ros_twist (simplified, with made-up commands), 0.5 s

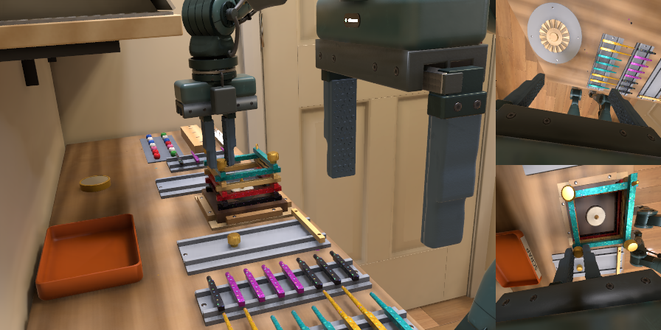R 550 -220 99, 0 0 -100, -100 -9 0, 17. L 533 207 201, 0 0 -100, 0 -100 0, 110. Base. Camera 695 470 322, -25 -91 -32, -96 28 -6

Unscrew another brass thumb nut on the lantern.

right_twist: {linear: {x: 0.000, y: 0.000, z: 0.000}, angular: {x: 0.00, y: 0.01, z: 2.24}}
right_gripper: {position: 0.009}
left_twist: {linear: {x: 0.000, y: 0.000, z: 0.000}, angular: {x: 0.00, y: 0.00, z: 0.00}}
left_gripper: {position: 0.110}
cmd_vel: {linear: {x: 0.000, y: 0.000}, angular: {z: 0.000}}
